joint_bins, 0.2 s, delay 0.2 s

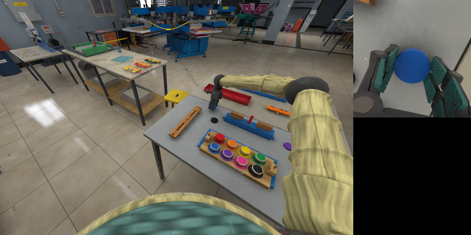R joints 100 38 56 67 109 68 -27, 927 -379 37, 1 1 -100, 76 -65 0, 53. Torso joints 686. Base. Head -4 43. Camera 133 -8 680, 72 -6 -69, -8 -100 0

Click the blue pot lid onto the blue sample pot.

141 140 124 159 121 128 146 98 128 128 128 128 128 128
